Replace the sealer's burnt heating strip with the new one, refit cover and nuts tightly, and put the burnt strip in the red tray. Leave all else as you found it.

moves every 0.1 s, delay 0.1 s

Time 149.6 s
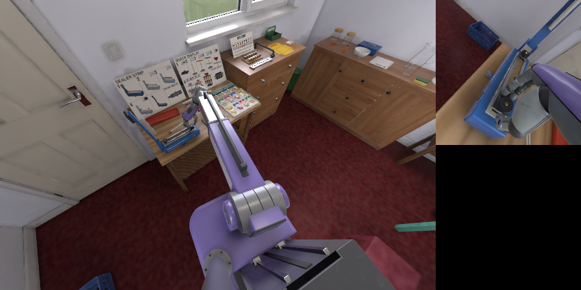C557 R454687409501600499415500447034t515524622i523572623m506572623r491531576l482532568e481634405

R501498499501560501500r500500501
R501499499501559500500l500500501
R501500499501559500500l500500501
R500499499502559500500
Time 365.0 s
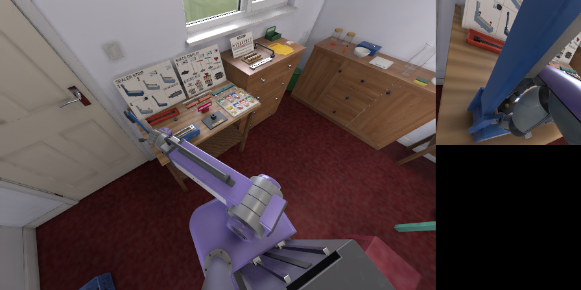C557 R415687379488599503482495598025t514526622i524565623m506568623r492528567l483531558e449635335

R502499501499453501500t500495500i500508500m500505500r499501505l500500505
R502499502500453501500t501497500m500506500r499501506l500500504
R501498502500453501500m500502500l500501509
R501497502500453502500t501506500i500494499m500496500r500502507l500502509
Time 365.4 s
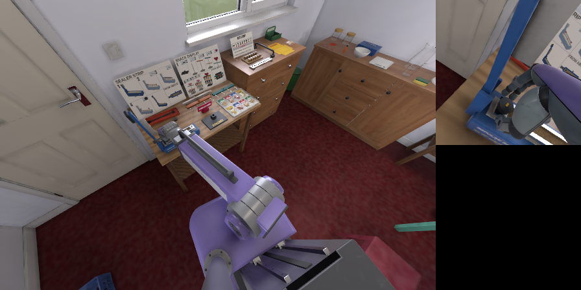C557 R415687379490599495426496567036t514522622i524572623m506573623r491529572l482531563e460635347

R500497502500455502500i500493500m500496500r500502506
R500498501500463502500m500496500
R500498500499476501500t499500500m500496500
R500499501499491501500t499505499i499498500m500499500r500500499
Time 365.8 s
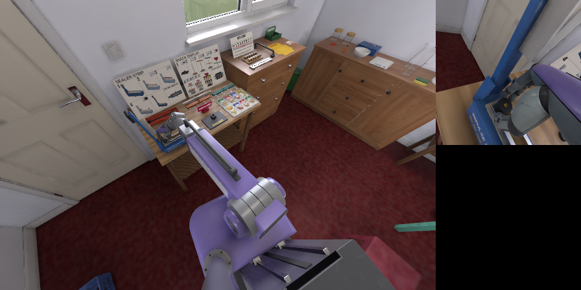C557 R415687379493599491403495523028t517524623i524565623m506568623r491531578l482532570e461635361

R501499501499506501500t499514496i499494499m500496499r500499496l501499498
R501499500500521500500t500524492i499490497m500492497l501499496
R501500499500534500500t501528489i498488496m499490495r500499496
R501499499500541500500t501519493i498490497m500494497r500499496l502499496
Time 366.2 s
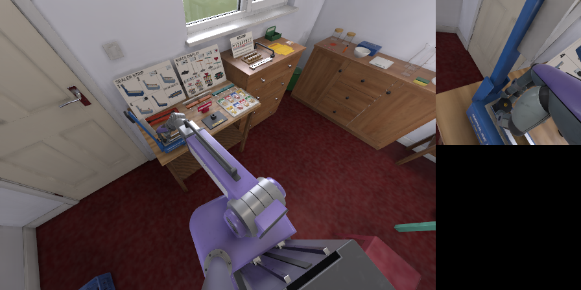C557 R415687379491599491408495540020t515529621i524563623m506564621r491531576l483531567e462635358

R500499499501544500500t504517495m500495499r500499496l502500496
R500499499501545500500t507521493i498486497m500493498r500499496l501500496
R500499499501545500500i498487497m499492498r500499496l501499496
R499499500501544500500t510519494i498489498m499493498r500499496l500499496
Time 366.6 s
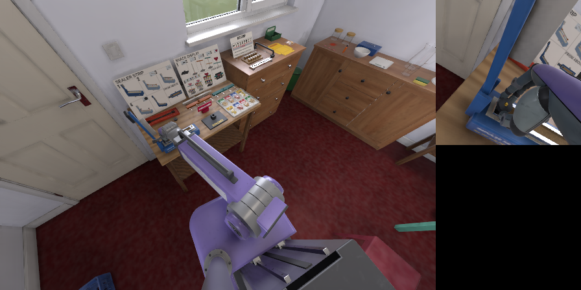C557 R415687379488599497448496585018t511531621i524563623m506564622r492530572l484531562e458635343

R499499500501544500500t511514496i498492498m500495499r500499496
R499499500502538500500t507507498i499496499m500498499r500500499l500501500
R500499500501529500500t501501500i500501500m500500499r500501502l500501502
Rt502500500i500502500m500500499
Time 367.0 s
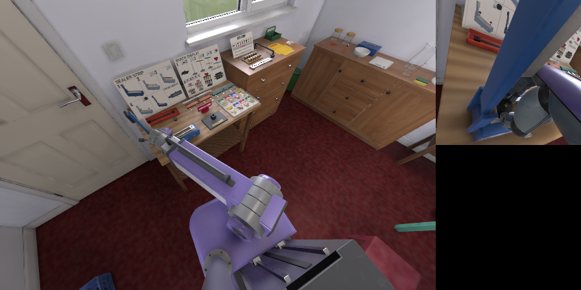C557 R415687379488599505500495600019t507530621i524562623m506565622r492529569l483531559e446635334

R500499501500497499500i500502500m500500499l500500502
R500499501500481499500t504500500i500502500m500501500
R501499501500469500500t504500500i500502500
R501497500500465501500t504497500i500505500m500505501l500500501
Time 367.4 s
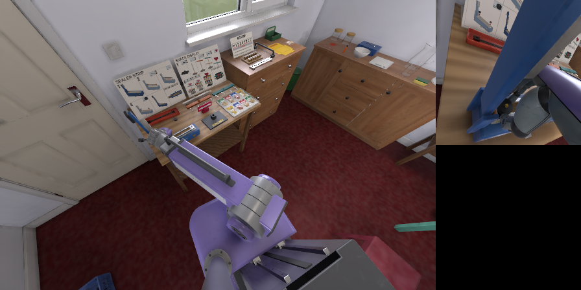C557 R415687379489599504490495599023t507527621i524565623m506566622r492530571l483531561e445635334

R502496501500467501500t506495500i500507500m500505501r500501503l500500504
R502496501500476501500t506495500l500500505
R502497501500488501500t504498500r500500504l500500505
Rt501500501m500501500r500501503l500500504
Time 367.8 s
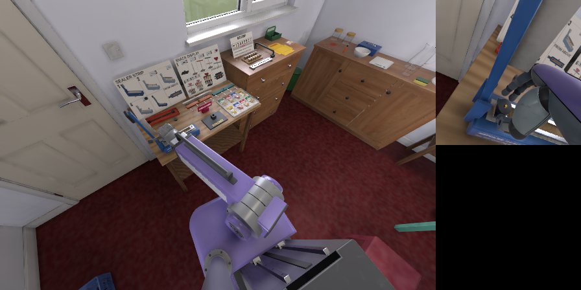C557 R415686379488599499452495588034t514523621i524571623m506571623r492531574l483531565e455634339

Rm500501500r500501503
R501499500500500500500l500501502
Rl499501502
R501495500
R502491500t501500500l499501502
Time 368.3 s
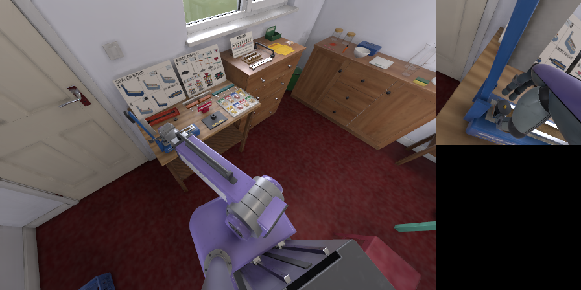C557 R415686379487599499451494587034t514523622i524572623m506572623r492531578l483531568e456634340

R505487503l500501502
R510485507
R518485516
R523487525500499500500t500498500i499502500m500502500
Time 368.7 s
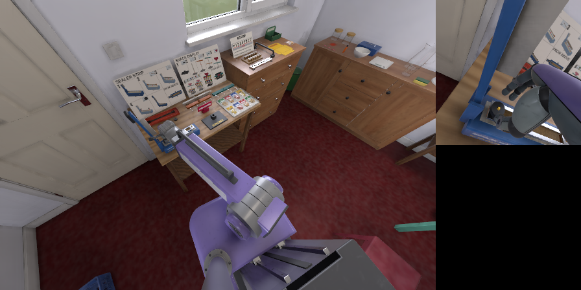C557 R417681380487599499451494587034t515523622i524572623m506572623r492532578l482532570e458630341

R518492542500498498500
R508496555500496497500
R499501564501495496500
R495503567501495496500
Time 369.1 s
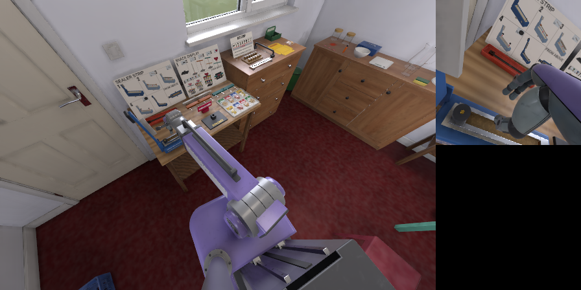C557 R423678396490599498448496585037t515521622i523574623m506574623r492532578l482532570e461627355

R493504567501495496500
R492504565502495496500
R492507559502496496500
R494512550502496497500
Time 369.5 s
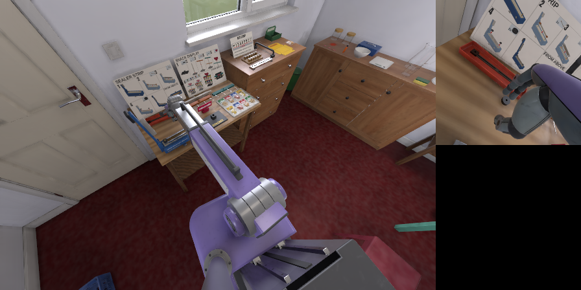C557 R420680426497600499441499581038t515521622i523574623m506574623r492532578l482532570e454629388

R496521536501497498500
R498528521
R499531509501500499500
R500527502
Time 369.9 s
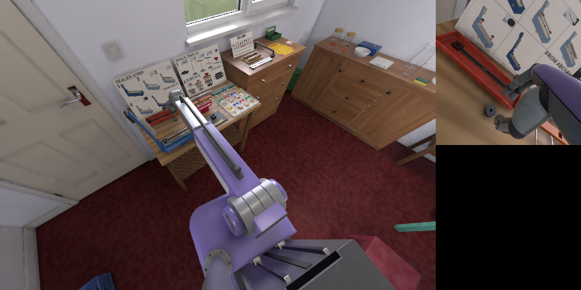C557 R418688439499600499438500579038t515521622i523574623m506574623r492532578l482532570e451635398

R501521499
R501514499
R501508499
hold
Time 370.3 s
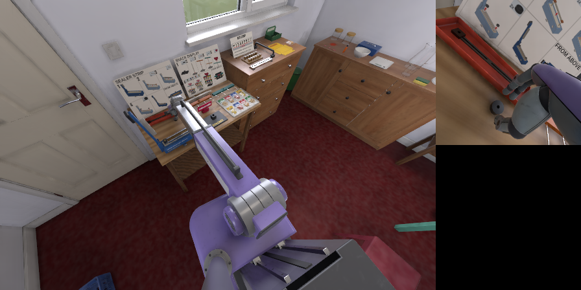C557 R418698440500600500438500579038t515521622i523574623m506574623r492532578l482532570e451643399

hold
R501498499
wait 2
R499505502
R497511504
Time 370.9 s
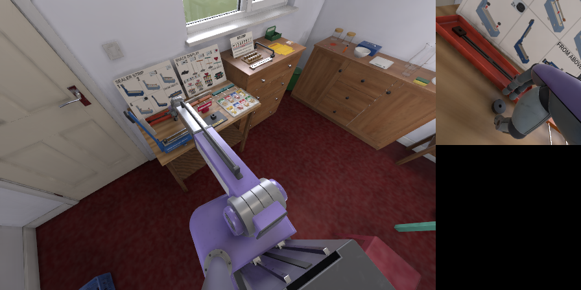C557 R418698440500600500438500579038t515521622i523574623m506574623r492532578l482532570e451644398

R498513504
R500511501
R501508499
R501504499t500503500i500499500m500499500
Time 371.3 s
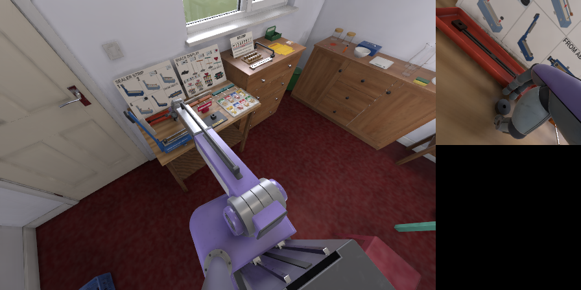C557 R417704441500600500438500579037t515521622i523574623m506573623r492532578l482532570e450648400

R501501500t500506500i500495500m500496500
hold
Rt500505500i500495500m500496500
Rt500505500i500495500m500496500
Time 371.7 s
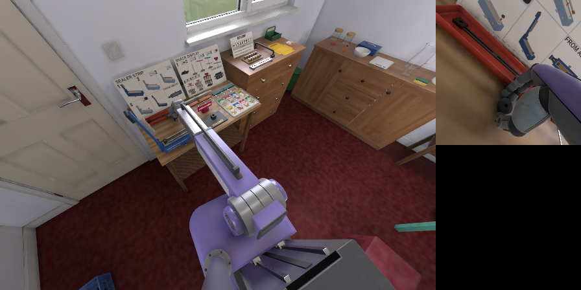C557 R417705441500600500438500579028t515526622i523569623m506570622r492532578l482532570e450649400

Rm500496501
Rt500504499i500498500m500499500
Rt501512496i500495499m500495498r500499497l501500498
Rt502518494i499491498m500492497r500499496l501499496
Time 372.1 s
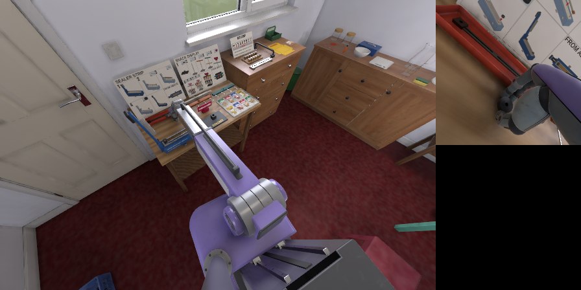C557 R417705441500600500438500579023t515529622i523566623m506567623r492532578l482532570e450649400

R501496499t501510497i499494499m500495498l502499496
R501492499r500499496l502499496
R501487499t500508498r500499496l502500496
R501481500t500507498i500495499r500499496l501499496
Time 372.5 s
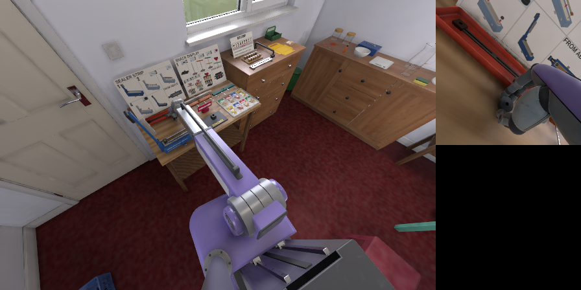C557 R417702441500600500438500579020t515531622i523565623m506566622r492530573l484531564e450647400

R501472500t500506498i500496499m500496499r500499496l501499496
R502464499500498500500t500505498i500497499m500497499r500499496l500500497
R505455495500492500500r500499496
R511453490500483500500r500500496
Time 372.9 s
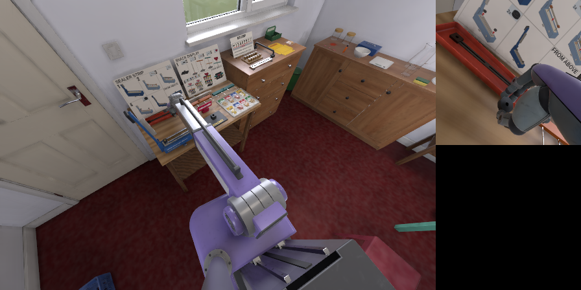C557 R417691441500600500437500577021t515530622i524565623m506566622r492529570l484530560e450640400

R519465484499471500500t501509498i499496500m500496499
R525482479499460501500t502514496i499494499m500494498r500500497l500500499
R528494476499454501500t502516495i499492498m499492497r500500496
R528498476499453501500t502513496l500500499
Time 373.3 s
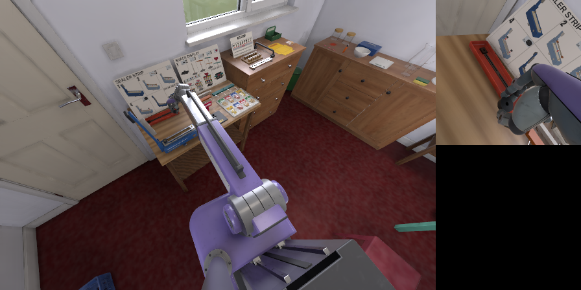C557 R425680434500600500410500543020t515531622i524565623m507566622r492529567l483531559e460628402

R528500476499453501500t501510497i499494499m500495499r499500496l501500499
R528500476499453500500t501509497i499495499
R528500476499453500500
R527500477499455500500t500507498i499496499m500496499r500500498
